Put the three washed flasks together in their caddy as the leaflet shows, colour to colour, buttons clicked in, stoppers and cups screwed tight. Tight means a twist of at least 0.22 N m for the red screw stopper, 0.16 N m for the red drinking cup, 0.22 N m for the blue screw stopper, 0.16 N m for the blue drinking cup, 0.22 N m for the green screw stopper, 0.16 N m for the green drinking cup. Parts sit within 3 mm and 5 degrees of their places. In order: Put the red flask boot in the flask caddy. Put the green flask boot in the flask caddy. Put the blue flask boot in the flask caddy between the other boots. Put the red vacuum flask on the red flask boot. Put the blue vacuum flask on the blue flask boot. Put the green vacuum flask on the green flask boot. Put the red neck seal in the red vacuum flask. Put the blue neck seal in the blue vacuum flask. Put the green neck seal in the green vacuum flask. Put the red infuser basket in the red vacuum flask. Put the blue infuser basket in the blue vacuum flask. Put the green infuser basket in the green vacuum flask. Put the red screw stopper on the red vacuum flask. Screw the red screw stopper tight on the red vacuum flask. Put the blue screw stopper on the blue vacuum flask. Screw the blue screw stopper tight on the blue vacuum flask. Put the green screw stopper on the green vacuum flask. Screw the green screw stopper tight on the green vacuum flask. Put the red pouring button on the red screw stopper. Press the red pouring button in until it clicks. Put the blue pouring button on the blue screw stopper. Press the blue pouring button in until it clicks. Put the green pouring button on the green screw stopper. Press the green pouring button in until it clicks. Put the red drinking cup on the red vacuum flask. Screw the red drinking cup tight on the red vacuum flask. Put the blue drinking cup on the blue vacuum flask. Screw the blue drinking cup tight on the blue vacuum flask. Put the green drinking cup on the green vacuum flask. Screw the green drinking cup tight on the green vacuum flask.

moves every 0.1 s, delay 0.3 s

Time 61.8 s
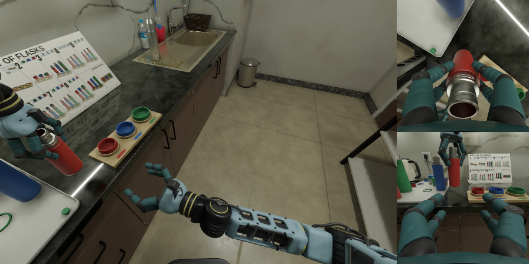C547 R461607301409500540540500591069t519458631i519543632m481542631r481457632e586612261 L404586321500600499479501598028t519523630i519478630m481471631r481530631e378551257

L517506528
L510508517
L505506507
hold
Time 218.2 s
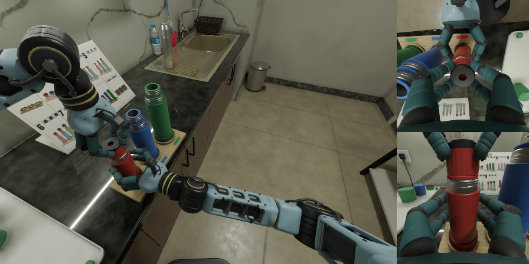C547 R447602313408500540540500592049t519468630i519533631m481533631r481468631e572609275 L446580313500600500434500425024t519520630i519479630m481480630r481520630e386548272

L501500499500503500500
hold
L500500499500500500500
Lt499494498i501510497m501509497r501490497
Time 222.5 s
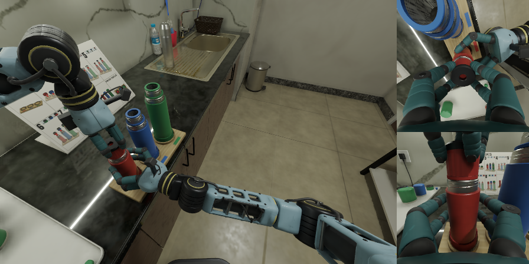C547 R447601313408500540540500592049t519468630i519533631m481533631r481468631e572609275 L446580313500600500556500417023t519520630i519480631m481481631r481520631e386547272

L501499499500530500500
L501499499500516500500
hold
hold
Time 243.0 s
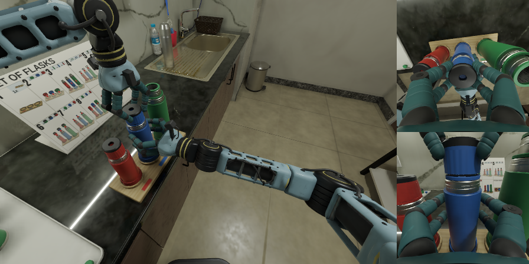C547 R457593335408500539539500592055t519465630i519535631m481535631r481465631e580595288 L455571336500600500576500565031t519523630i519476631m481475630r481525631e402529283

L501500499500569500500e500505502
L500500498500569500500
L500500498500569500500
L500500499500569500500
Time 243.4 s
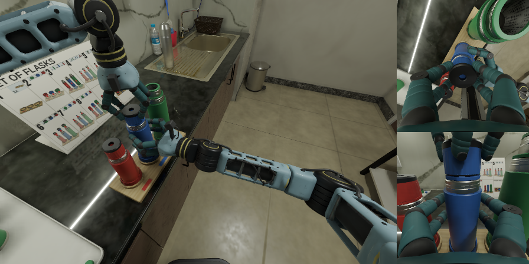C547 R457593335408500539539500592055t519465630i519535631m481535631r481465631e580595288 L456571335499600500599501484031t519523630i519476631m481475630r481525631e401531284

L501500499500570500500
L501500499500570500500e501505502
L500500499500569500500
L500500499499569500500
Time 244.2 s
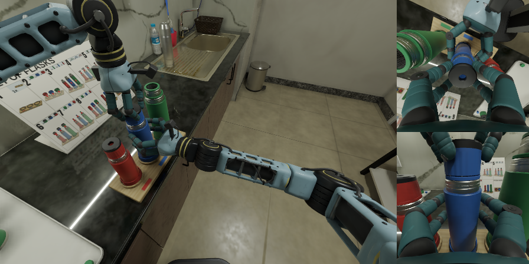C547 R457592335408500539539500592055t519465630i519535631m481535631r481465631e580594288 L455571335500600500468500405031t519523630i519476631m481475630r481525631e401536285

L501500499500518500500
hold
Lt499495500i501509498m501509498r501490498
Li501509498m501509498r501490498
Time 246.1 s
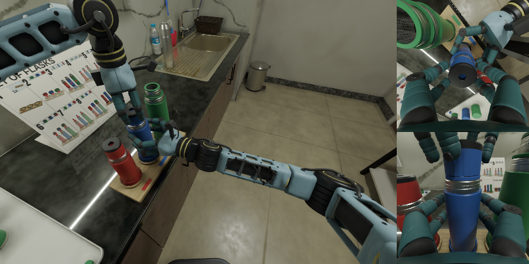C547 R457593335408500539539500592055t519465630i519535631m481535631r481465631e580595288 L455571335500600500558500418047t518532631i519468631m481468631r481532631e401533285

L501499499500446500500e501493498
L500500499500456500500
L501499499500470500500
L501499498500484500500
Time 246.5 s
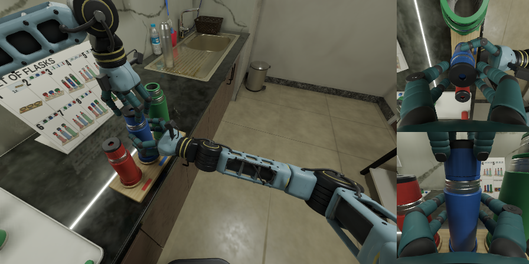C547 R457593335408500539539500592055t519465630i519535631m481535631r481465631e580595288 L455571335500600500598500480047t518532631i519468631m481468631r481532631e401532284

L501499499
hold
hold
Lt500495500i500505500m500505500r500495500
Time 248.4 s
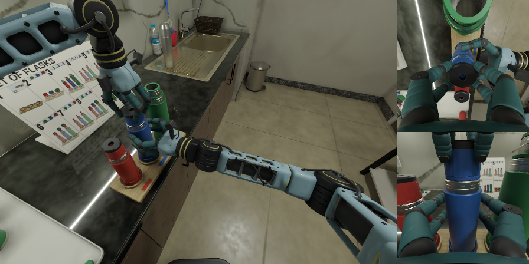C547 R457593335408500539539500592055t519465630i519535631m481535631r481465631e580595288 L455571335500600500580500440033t519524630i519475631m481476631r481524631e401533284

L501500499500555500500i500523492
L500500499500545500500
L500500498500530500500
L501500498500516500500
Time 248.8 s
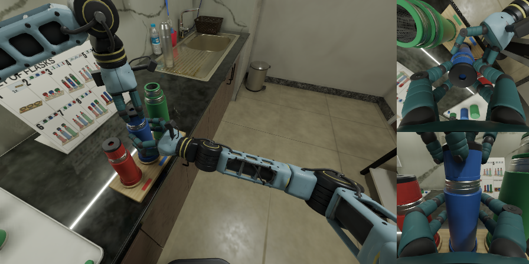C547 R457592335408500539539500592055t519465630i519535631m481535631r481465631e580595288 L456571335500600500528500404032t519524630i519475631m481476631r481523631e401535285

hold
hold
hold
L501499499500510500500
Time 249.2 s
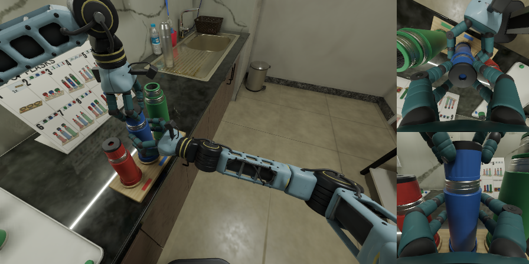C547 R457592335408500540540500592054t519465630i519535631m481535631r481465631e580595287 L455571335500600500501500400032t520523630i519475631m481477631r481523631e401535285

L501499499500518500500e501498500
L501500499500521500500
L501500498500517500500
L501500498500511500500i501524492m501518494r501480493
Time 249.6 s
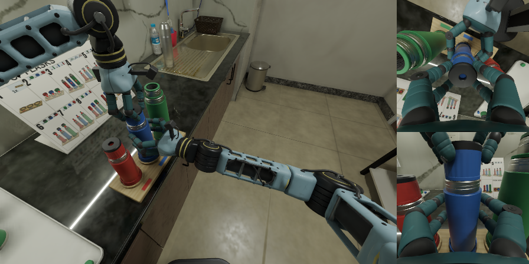C547 R457592335408500540540500592054t519465630i519535630m481535631r481464631e580595287 L455571335500600500492500400033t520524630i519475631m481478630r481522630e401535285

R499500499
Lt498488497i501524491m501517494r501480493
Li501524491m501517494r501480493
Li501524491m501517494r501480493
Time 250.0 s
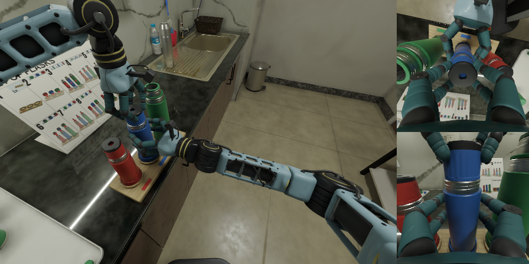C547 R457592335409500541541500591054t519464630i519535630m481535631r481464631e580596287 L455571336500600501479501402033t521524630i519474631m481479630r481522630e401535285

Rt500518497i500472493m500472493r500528493 Lt498491497i501519494m501513495r501485495
Rt500506500i500490499m500490499r500510499 L501499499t499497500i500507499m500504499r500495499
R501500498t500499500i500501500m500501500r500499500 L501497499t500501500i500499500m500499500r500501500
R506500495t500497500i500503500m500503500r500497500 L501489498t500503500i500497500m500497500r500503500
R514500492t500495500i500505500m500505500r500495500 L500481498500502500500t500505500i500495500m500495500r500505500
R524499488t500487500i500513500m500514500r500487500 L497474497t499517500i500484500m500481500r500518500
R532499486t500489500m500512500r500489500 L492475496t498518500i500486500e500486495
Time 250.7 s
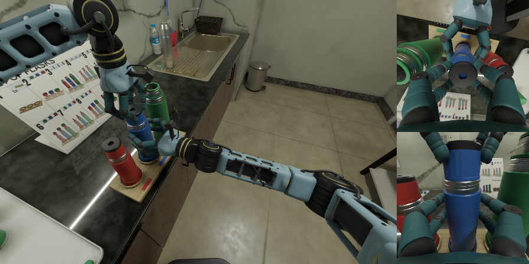C547 R457592335408500540540500592058t519463631i519536630m481536631r481463631e580595287 L455571335500600500478500402036t521525631i519473631m481477630r481524631e401535285

R535499488t500493500i500509500m500508500r500493500 L477480494500497500500t498511500i500490499m500486500r500513500e489488486
R533499492t500499500i500503500 L460489490500492500500i500496499m500494500e478494478
R528500503 L443499486500484500500
R522500515 L433508482500478500500
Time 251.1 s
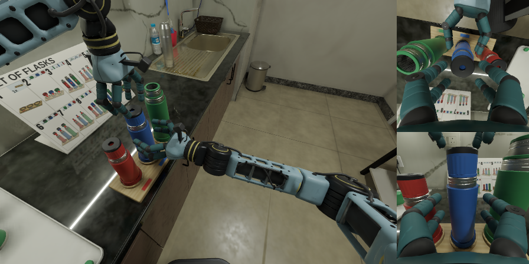C547 R468593331408500539539500592081t519451631i519548631m481548631r481452631e590594283 L452562334500600500477500403067t519543631i519459631m481460631r481540631e400531283

R519499529 L430517479500473500500
R517500537 L431524477499470501500
R517499540 L432528477499467501500
R515499537 L433529477499465501500
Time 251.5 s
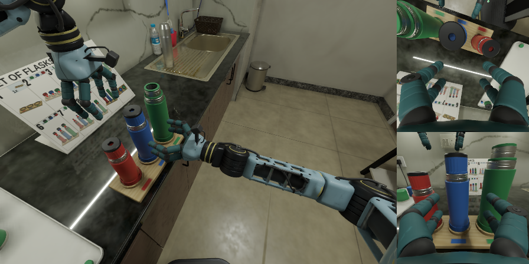C547 R477593335408500539539500592081t519451631i519549631m481548631r481451631e597590281 L430564329501600501501501400068t519542631i519458631m481458631r481541631e387535270

R512499528 L432529476499464501500
R509499519 L432528476499463501500
R506499510 L432527476500463501500
L432527476500463501500
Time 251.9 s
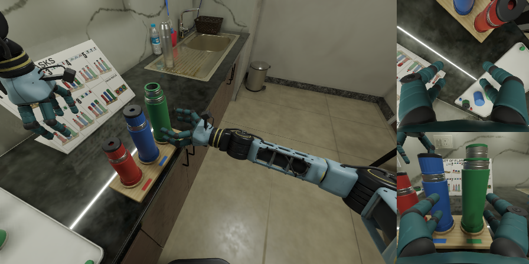C547 R481593347408500538538500592081t519451631i519549631m481548631r481451631e597585286 L409573322501600501537500407068t519542631i519458631m481458631r481541631e377544254

L432527476500463501500
L432528476499463501500
L432528477499463501500
L432528477500464501500
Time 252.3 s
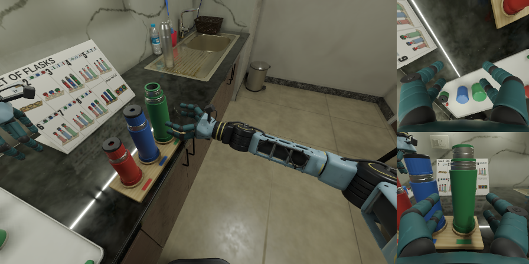C547 R483593351408500539539500592081t519451631i519549631m481548631r481451631e597584287 L381584313501600501578500437068t519542631i519458631m481458631r481541631e374550239

L432528477500466502500
L432528476500468502500
L432528476500470502500
L433528475500473502500
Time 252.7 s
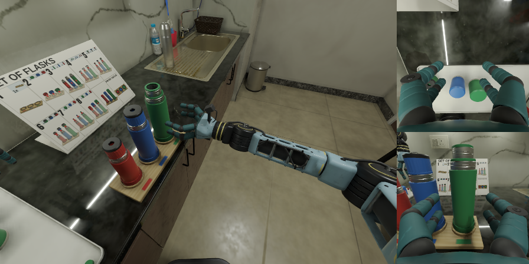C547 R483593351408500539539500592081t519451631i519549631m481548631r481451631e597584287 L356594305502600500597499477068t519542631i519458631m481458631r481541631e374553232

L439527476500479502500
L448526479500485502500
L463523484
L477519490500496502500
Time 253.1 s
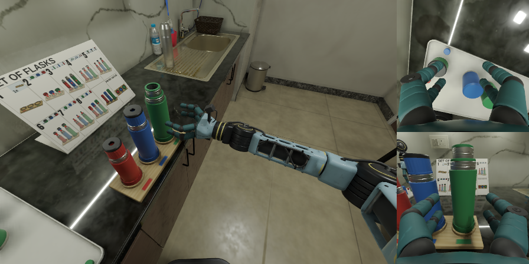C547 R483593351408500539539500592081t519451631i519549631m481548631r481451631e597584287 L335604298502600500600498508068t519542631i519458631m481458631r481541631e374553232

L490512494
hold
L500500499
hold
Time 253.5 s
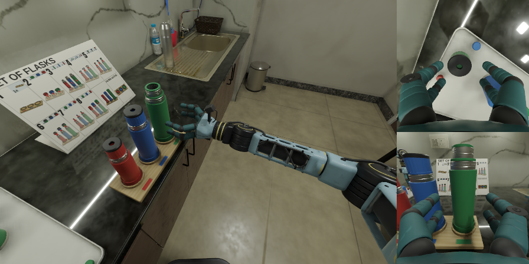C547 R483593351408500539539500592081t519451631i519549631m481548631r481451631e597584287 L322612292501600500598499518068t519542631i519458631m481458631r481541631e374553236

hold
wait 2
L501509500t500494500i500506500m500505500r500495500
L501518500
L501521500m500505500r500495500
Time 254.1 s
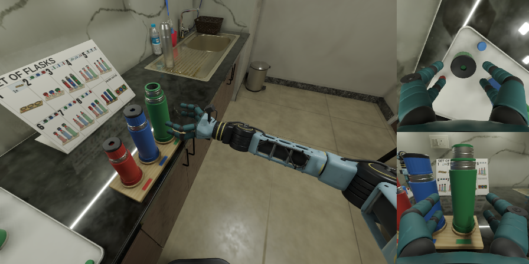C547 R483593351408500539539500592081t519451631i519549631m481548631r481451631e597584287 L322613292500600500598500518068t519542631i519458631m481458631r481541631e374553236

L501517499t500495500i500505500m500505500r500495500
Lt500495500i500505500m500505500r500495500
L501503499t500495500i500505500m500505500r500495500
Lt500495500i500505500m500505500r500495500
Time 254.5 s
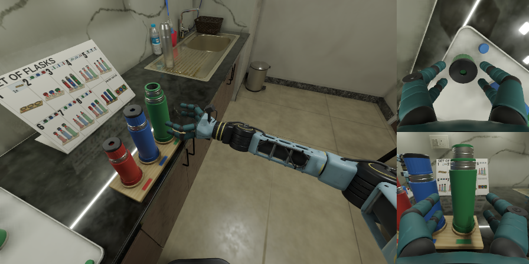C547 R483593351408500539539500592081t519451631i519549631m481548631r481451631e597584287 L322619293500600500598500518056t519536631i519464631m481463631r481536631e374554237

Lt500495500i500505500m500505500r500495500
Lt500496500i500505500m500505500r500495500
Lt500495500i500505500m500505500r500495500
Lt500500501i500500501m500501500r500499500
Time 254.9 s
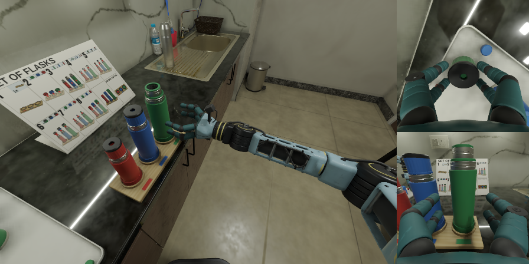C547 R483593351408500539539500592081t519451631i519549631m481548631r481451631e597584287 L322621293500600500598500518044t519530631i519469631m481469631r481531631e374554238

L502498499t500495499i500508498m500509498r500491498
L502494499t500489497i500518495m500518495r500482495
L501489499t500484495i500524492m500525492r500476492
L501484499m500523493r500477493
L501482499
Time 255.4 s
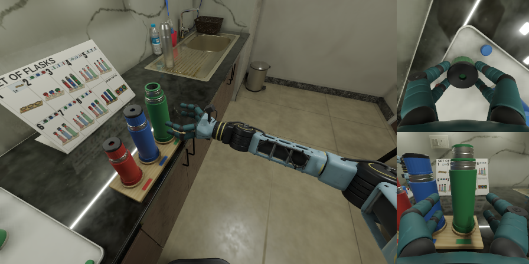C547 R483593351408500539539500592081t519451631i519549631m481548631r481451631e597584287 L322620293500600500598500518040t519528631i519471631m481470631r481529631e374554237

L501486498t499487496
hold
L501497499
hold
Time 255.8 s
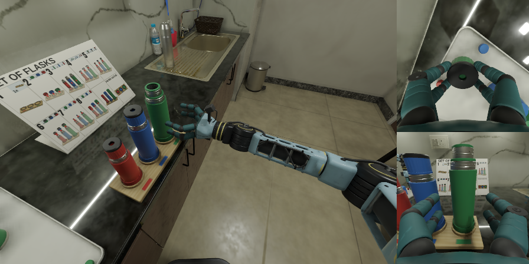C547 R483593351408500539539500592081t519451631i519549631m481548631r481451631e597584287 L322615293500600500598500518037t519526630i519473630m481472630r481527631e374553236

hold
hold
R495497501 L507491502
R488495504 L516483505500499500500
R480491508 L532475512500492500500
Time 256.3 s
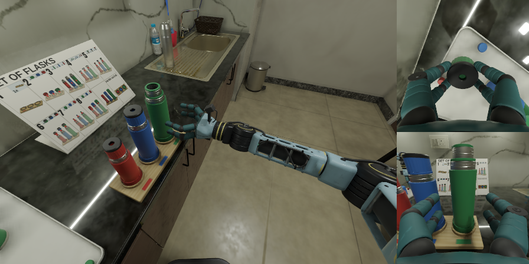C547 R483593351408500539539500592081t519451631i519549631m481548631r481451631e597584287 L322614293500600500598500518037t519526630i519473630m481472630r481527631e374553236

R474489510 L546472519500484500500
R472487512 L558470525500473500500
R472488511 L565470528500464499500
R478490509 L569469529501456499500
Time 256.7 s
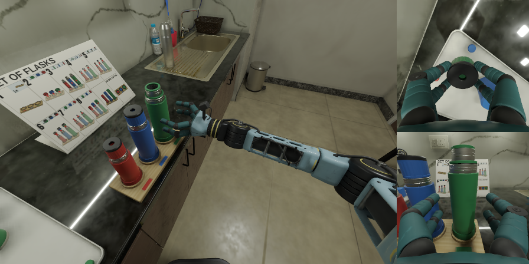C547 R475590355408500539539500592081t519451631i519549631m481548631r481451631e591583291 L334606298499600500595501530037t519526630i519473630m481472630r481527631e374553233

R484492506 L569469529501451499500
L568469528500447499500
L567469527500445498500
L566470527500444498500
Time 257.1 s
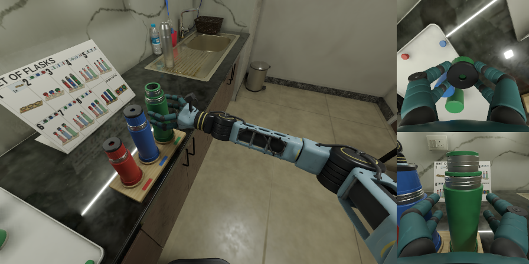C547 R467587358408500539539500592081t519451631i519549631m481548631r481451631e584580296 L357595309498600501566500575037t519526630i519473630m481472630r481527631e374552233

R501499499 L565470527500444498500
L564471527500444499500e508489538
L564472527500444499500e511486542
L564472526500444499500e514483543
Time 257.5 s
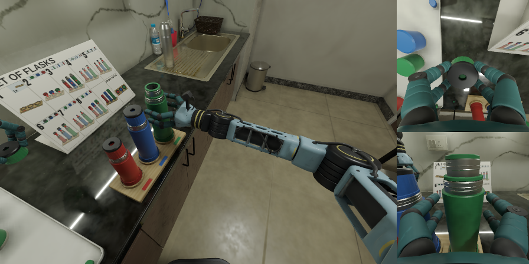C547 R467586358408500539539500592081t519451631i519549631m481548631r481451631e583580296 L377585318499600501511499599037t519526630i519473630m481472630r481527630e375550243

L563472526500444499500
L563471526500444499500
L564471526501444499500
L565469526501445499500e532477545
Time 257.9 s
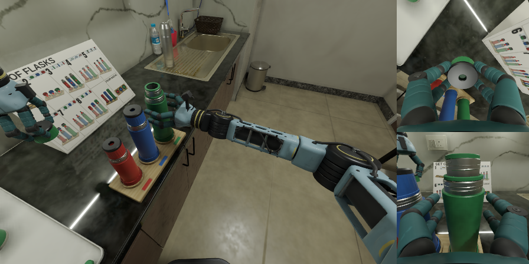C547 R467586358408500539539500592081t519451631i519549631m481548631r481451631e582580296 L400575328499600500444499583037t519526630i519473630m481472630r481527630e379545258

L566468526500445499500e538466540
L567467527500446499500e545461537
L568468528501447499500e552459534
L569473529501451500500e559465532
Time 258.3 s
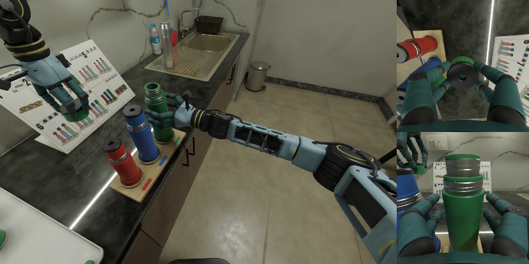C547 R467586358408500539539500592081t519451631i519549631m481548631r481451631e582580296 L425563339499600500402500520037t519526630i519473630m481472630r481527630e390536274

L570480530501455500500e565470529
L567489529501465500500e566481525
L560497527502475499500
L545504520502485499500
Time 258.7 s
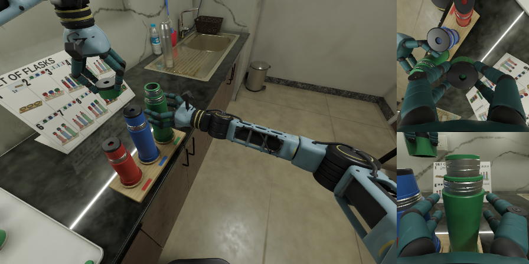C547 R467586358408500539539500592081t519451631i519549631m481548631r481451631e582580296 L450555350499600499408499461037t519526630i519473630m481472630r481527630e410523286

L530507514502491499500
L515506507
hold
L501501499501500500500
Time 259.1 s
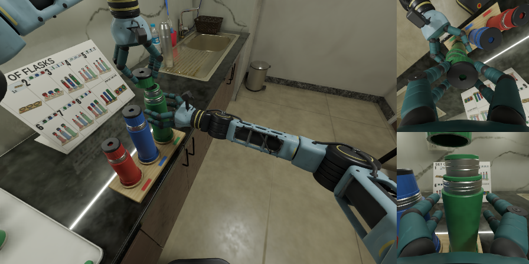C547 R467586358408500539539500592081t519451631i519549631m481548631r481451631e582580296 L465556357500600500417499444037t519526630i519473630m481472630r481527630e428521292

hold
hold
L500499499
hold
